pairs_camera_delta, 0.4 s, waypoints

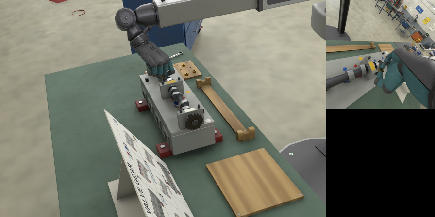R -4 -101 1398, 11 83 55, 78 27 -57, 0, tips 18 36 104, 19 59 104, 7 32 70, -8 28 65, -17 31 57. Base. Camera 850, -12 -83 -55

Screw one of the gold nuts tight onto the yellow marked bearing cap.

position x=-1 y=+6 z=+6 grip=+1 thumb thumb_x=+0 thumb_y=+3 thumb_z=-2 index index_x=+1 index_y=-4 index_z=-2 middle middle_x=+0 middle_y=+0 middle_z=+1 ring ring_x=+0 ring_y=+0 ring_z=-1 little little_x=+0 little_y=+0 little_z=+1 | base forward=+0 left=+0 turn_left=+0.0
